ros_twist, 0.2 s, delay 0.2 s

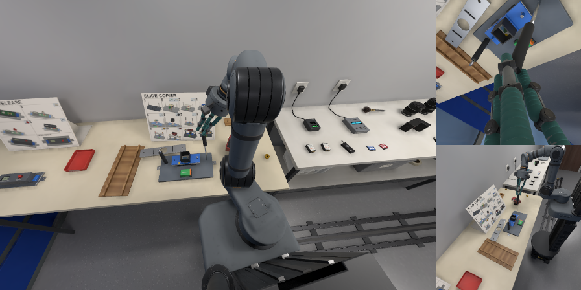R 460 117 275, 9 47 -88, -12 -87 -47, 22. Base. Head -13 54. Camera 11 152 760, 58 -14 -80, -23 -97 0

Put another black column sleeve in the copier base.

twist: {linear: {x: -0.003, y: 0.001, z: -0.018}, angular: {x: 0.00, y: 0.00, z: 0.00}}
gripper: {position: 0.014}
cmd_vel: {linear: {x: 0.000, y: 0.000}, angular: {z: 0.00}}
head: {pan: 0.00, tilt: 0.00}
